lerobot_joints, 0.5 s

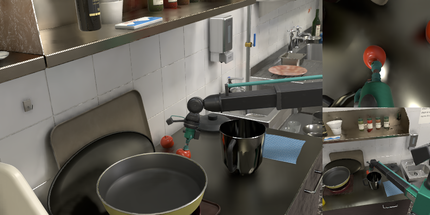R joints -72 85 239 194 16 -72 154, 298 924 44, -18 31 -93, 98 10 -16, 0. Torso joints 682. Camera -1007 1221 762, 92 -15 -36, -18 -98 -6
{"j1.pos": -71.9, "j2.pos": 85.0, "j3.pos": 239.5, "j4.pos": 194.2, "j5.pos": 16.5, "j6.pos": -71.7, "j7.pos": 154.1, "grip.pos": 0, "t1.pos": 682.5}

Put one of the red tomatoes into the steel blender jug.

{"j1.pos": -72.6, "j2.pos": 91.1, "j3.pos": 224.5, "j4.pos": 180.6, "j5.pos": 13.1, "j6.pos": -75.1, "j7.pos": 154.8, "grip.pos": 0, "t1.pos": 682.6}
